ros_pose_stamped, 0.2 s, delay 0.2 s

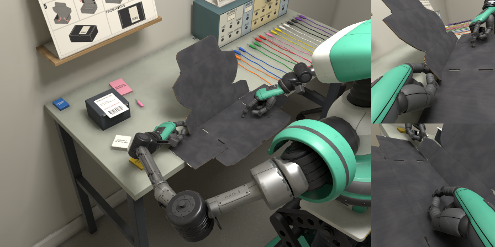R 414 -117 847, -5 29 -96, 76 64 15, 0, tips 33 77 95, 29 110 121, 5 40 64, -10 37 59, -22 37 55. L 511 190 858, -16 -50 -85, -56 76 -34, 0, tips 33 -78 94, 28 -110 122, 5 -40 64, -10 -38 59, -22 -37 55. Base. Camera -211 848 1862, 53 -50 -68, -69 -73 0
right_pose: {position: {x: 0.4135, y: -0.1170, z: 0.8472}, orientation: {x: -0.410, y: -0.900, z: -0.120, w: 0.085}}
right_gripper: {position: 0.0000}
right_thumb: {thumb_x: 0.0331, thumb_y: 0.0775, thumb_z: 0.0946}
right_index: {index_x: 0.0287, index_y: 0.1102, index_z: 0.1211}
right_middle: {middle_x: 0.0054, middle_y: 0.0402, middle_z: 0.0640}
right_ring: {ring_x: -0.0097, ring_y: 0.0372, ring_z: 0.0585}
right_little: {little_x: -0.0223, little_y: 0.0374, little_z: 0.0548}
left_pose: {position: {x: 0.5111, y: 0.1896, z: 0.8582}, orientation: {x: 0.264, y: -0.925, z: 0.227, w: 0.150}}
left_gripper: {position: 0.0000}
left_thumb: {thumb_x: 0.0327, thumb_y: -0.0778, thumb_z: 0.0942}
left_index: {index_x: 0.0282, index_y: -0.1101, index_z: 0.1215}
left_middle: {middle_x: 0.0054, middle_y: -0.0400, middle_z: 0.0641}
left_ring: {ring_x: -0.0098, ring_y: -0.0375, ring_z: 0.0591}
left_little: {little_x: -0.0222, little_y: -0.0374, little_z: 0.0547}
base: {forward: 0.0000, left: 0.0000, turn_left: 0.000}

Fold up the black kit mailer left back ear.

right_pose: {position: {x: 0.4096, y: -0.1225, z: 0.8336}, orientation: {x: -0.415, y: -0.900, z: -0.090, w: 0.095}}
right_thumb: {thumb_x: 0.0332, thumb_y: 0.0781, thumb_z: 0.0946}
right_index: {index_x: 0.0222, index_y: 0.0827, index_z: 0.1260}
right_middle: {middle_x: 0.0054, middle_y: 0.0399, middle_z: 0.0638}
right_ring: {ring_x: -0.0098, ring_y: 0.0372, ring_z: 0.0584}
right_little: {little_x: -0.0219, little_y: 0.0372, little_z: 0.0552}
left_pose: {position: {x: 0.4745, y: 0.1369, z: 0.8745}, orientation: {x: 0.318, y: -0.907, z: 0.234, w: 0.145}}
left_thumb: {thumb_x: 0.0329, thumb_y: -0.0782, thumb_z: 0.0947}
left_index: {index_x: 0.0292, index_y: -0.1091, index_z: 0.1214}
left_middle: {middle_x: 0.0054, middle_y: -0.0399, middle_z: 0.0638}
left_ring: {ring_x: -0.0098, ring_y: -0.0378, ring_z: 0.0589}
left_little: {little_x: -0.0219, little_y: -0.0373, little_z: 0.0552}
base: {forward: -0.0001, left: -0.0001, turn_left: 0.000}
